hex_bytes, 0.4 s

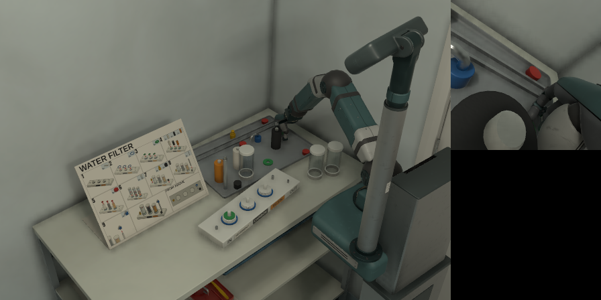R 218 1378 1897, 0 100 0, -30 0 95, 20, tips 17 23 106, 17 71 107, 6 45 65. Base. Camera 1378, -1 61 79, 100 1 0

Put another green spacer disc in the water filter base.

7F77F66EF800800800F2F800800800800800800800800800800800800
